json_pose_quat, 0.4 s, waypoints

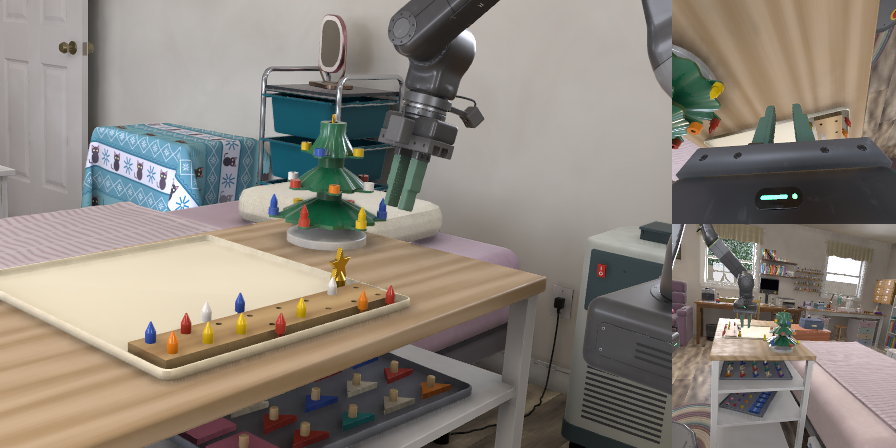R 484 123 906, 4 24 -97, -99 15 0, 22. Base. Camera -381 1074 1158, 70 -67 -22, -68 -73 6
{"arm": {"position": [0.484, 0.123, 0.906], "rotation": [0.095, -0.648, 0.751, 0.081], "gripper": 0.022}, "base": [0.000, 0.000, 0.000]}

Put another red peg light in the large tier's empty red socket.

{"arm": {"position": [0.383, 0.238, 0.885], "rotation": [0.076, -0.793, 0.596, 0.098]}}
